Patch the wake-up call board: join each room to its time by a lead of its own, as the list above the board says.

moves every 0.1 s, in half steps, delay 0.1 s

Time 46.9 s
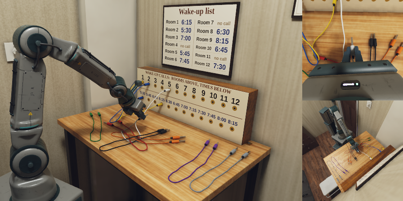C517 R492601519541576550577500437013e413509441

R446492567500506500500
R443494573502508501500
R436494580502508501500
R432492589500508500500
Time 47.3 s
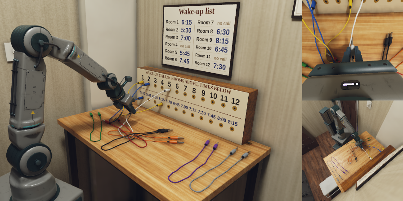C517 R480600534543577548574500433013e412509445

R437494593500510500500
R453496593502508501500
R485502588502506501500
R520506581
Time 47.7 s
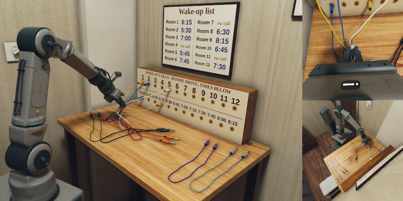C517 R468599553546577545570500429013e412511455

R554510576500502500500
R571512571
R578514568
R574512563503502499500
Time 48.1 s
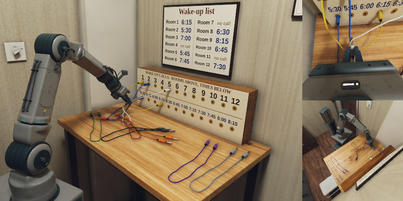C517 R476601569547577544569500427013e419517470

R560510552
R540506537
R522502521
R509500508
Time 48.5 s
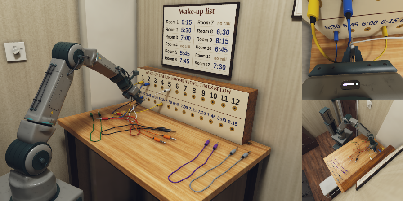C517 R489603580547577544568500427013e428525480

hold
hold
hold
hold
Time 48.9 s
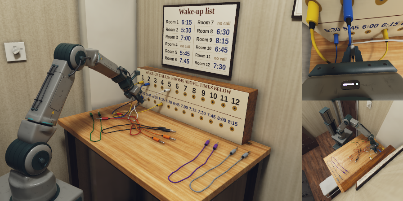C517 R490603581547576544568500427013e428526481

R505498503495502504500
R508498505493502507500
R510498506493500507500
R508498505495500504500
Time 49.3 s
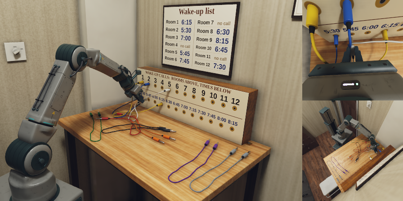C517 R491603582545579541567500426013e430527482

R511500509
R515500514
R518500516
R520500517
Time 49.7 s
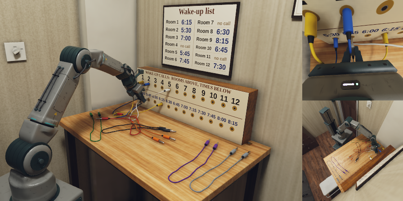C517 R493603584544581540567500426013e433529484

R521500516
R523500517
R523500519503500499500
R527500522
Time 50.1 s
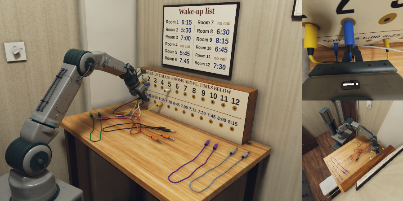C517 R496603587544580540568500426013e435532486

R529502521
R531502522
R531502522
R531502522
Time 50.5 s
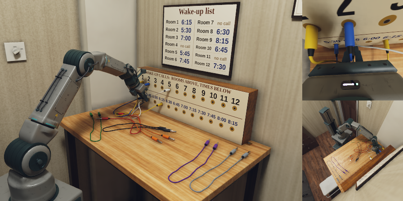C517 R496602587545580541568500427013e436533487

hold
hold
hold
R532502520498502503500
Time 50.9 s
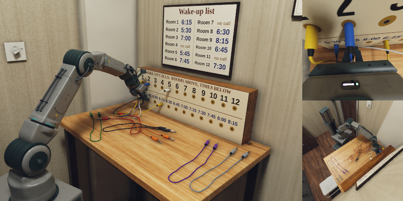C517 R497602587545579542568500427013e436532487

R529502518
R514502509497500505500
R503500499496500507510
R501500498496502507505
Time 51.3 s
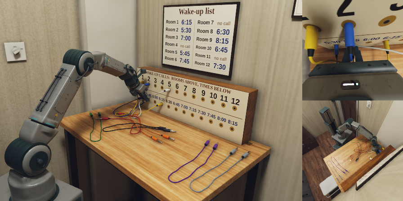C517 R497602587546578542568500427013e435532486

R501500498
hold
R501502503497500505500
R496502500
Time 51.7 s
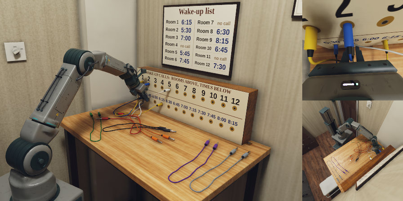C517 R497602587545579541567500426018e435531486

R493502496498500503482
hold
hold
R495502497
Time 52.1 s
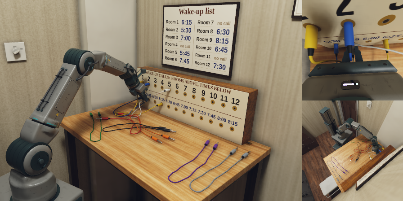C517 R496602587544580541568500427013e435531486

R497502498
R503502502
R509502508499500502500
R517502511
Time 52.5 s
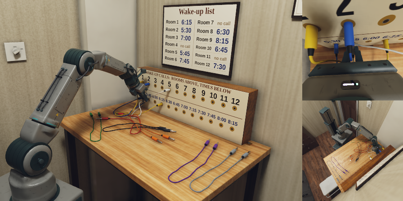C517 R496602587544580541568500426013e435532486

R521502516
R521502516502500501500
R523504517
R522504514
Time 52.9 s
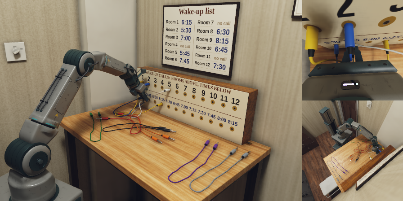C517 R497602587545579542568500427013e435532486

R522504514
R522504514
hold
hold
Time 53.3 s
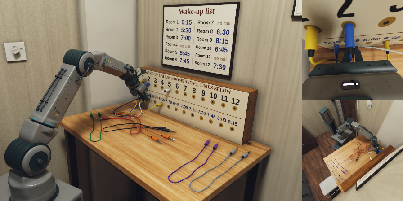C517 R497602588545579542568500427013e435532487

R508502505497502505500
R498502496493502507500
R487502487
R477502481
